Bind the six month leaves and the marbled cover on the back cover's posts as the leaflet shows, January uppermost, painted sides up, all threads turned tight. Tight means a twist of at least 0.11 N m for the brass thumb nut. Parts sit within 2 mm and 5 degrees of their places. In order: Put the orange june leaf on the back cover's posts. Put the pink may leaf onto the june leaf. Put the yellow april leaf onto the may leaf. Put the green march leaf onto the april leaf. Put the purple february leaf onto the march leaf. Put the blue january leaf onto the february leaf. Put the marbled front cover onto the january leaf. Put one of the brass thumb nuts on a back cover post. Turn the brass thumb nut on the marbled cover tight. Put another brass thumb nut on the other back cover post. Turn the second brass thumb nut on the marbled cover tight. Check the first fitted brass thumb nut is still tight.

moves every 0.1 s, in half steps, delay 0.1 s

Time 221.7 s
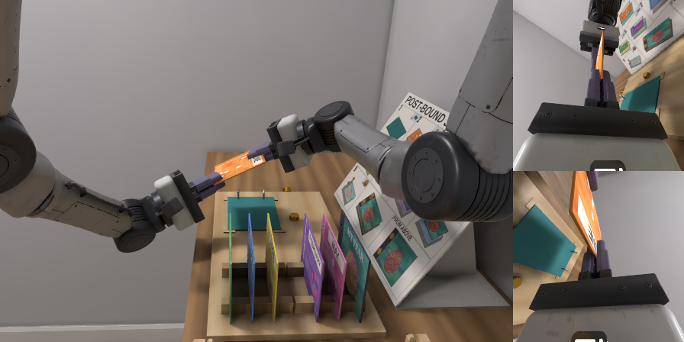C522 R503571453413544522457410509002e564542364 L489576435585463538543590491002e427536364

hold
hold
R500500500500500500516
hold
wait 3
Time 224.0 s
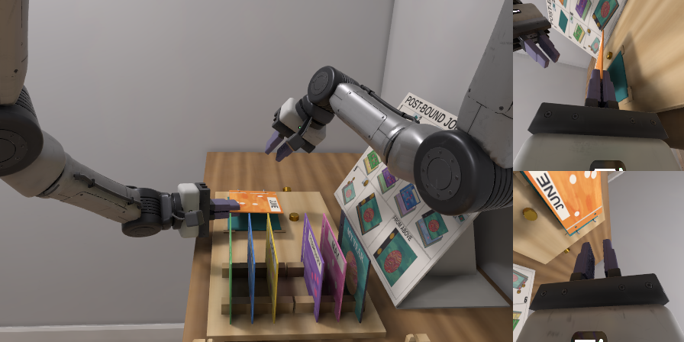C522 R514571459443577529418443494018e570542370 L497593440594507532498599484001e426533372

hold
R507498479501500494500 L499498521500498500500
R515496455500500490500 L498496540498496501500
R525494432500500484500 L499498544
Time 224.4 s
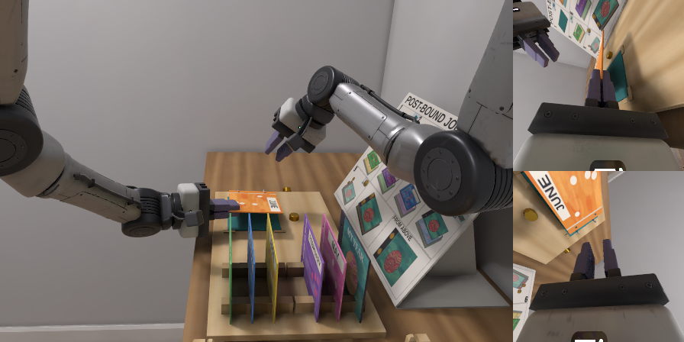C522 R515570456445578530417445493018e571543366 L496593443594507533498599484001e428533375

R531494417501500479500 L497504532
R533498406502500473500 L499506518
R534500404499500470500 L501508504
R535504402500500467500 L500508500497500500500
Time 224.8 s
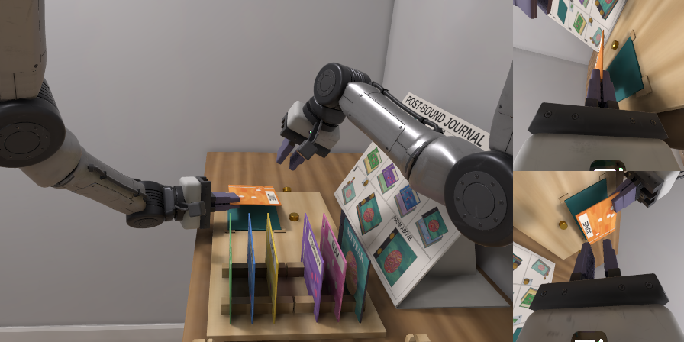C522 R521569439459586531409459493018e576544350 L496594448594508534498599483001e431533379

R536506403500498467500 L498508501494500499500
R536510403500498467500 L500508503493500501500
R537512405501500469500 L500512503490500500500
R536514403501500472500 L500514503488500501500
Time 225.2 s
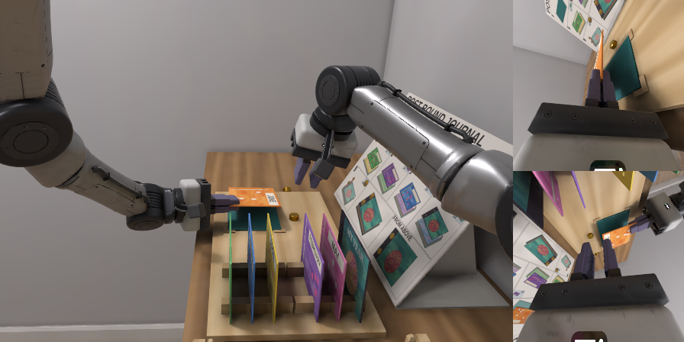C522 R529570418480593531402482493018e582541334 L496595449594508533499598481002e433533380

R535516409500500474500 L501514504488498501540
R527514428501500482500 L501506502500498500500
R518512448500500487500 L498502501508500501500
R509506473 L500498503515500503500
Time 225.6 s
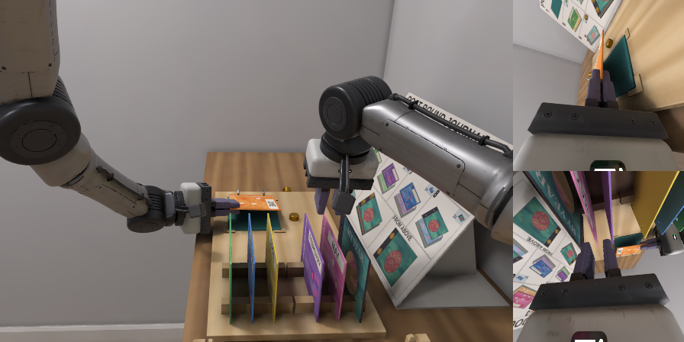C522 R536573401496595531400498492018e587536320 L496597449594509533498597477001e435533381

R503502490500500497500 L500496503520500502500
L500498500517500502500
L502500499511500501500
hold
